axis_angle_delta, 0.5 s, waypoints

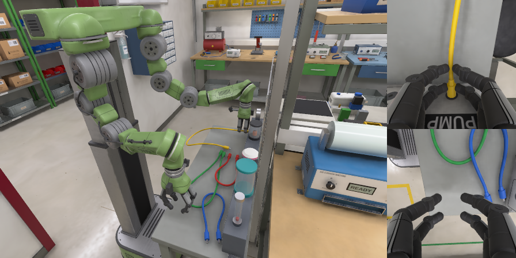R 399 -308 99, 1 0 -100, 100 -2 1, 31, tips 18 -23 146, 18 23 146, -18 23 146, -18 -23 147. L 522 326 47, 1 0 -100, 4 100 0, 3, tips 19 8 147, 18 -11 148, -18 -12 145, -18 13 145. Base. Camera 636 -714 681, -33 79 -52, 93 35 -5

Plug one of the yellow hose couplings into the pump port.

right position: 0.2 0.0 -0.1; rotation: 0.04 1.00 -0.02 0.2; gripper: 3.0; thumb: 0.0 0.0 0.0; index: 0.0 0.0 0.0; middle: 0.0 0.0 0.0; ring: 0.0 0.0 0.0
left position: 0.1 0.0 0.2; rotation: 0.23 -0.90 -0.36 0.7; gripper: 0.0; thumb: 0.0 -4.0 -3.2; index: 0.0 5.4 -5.0; middle: 0.0 4.9 -4.1; ring: 0.0 -4.9 -4.0
base: 0.0 0.0 -0.1
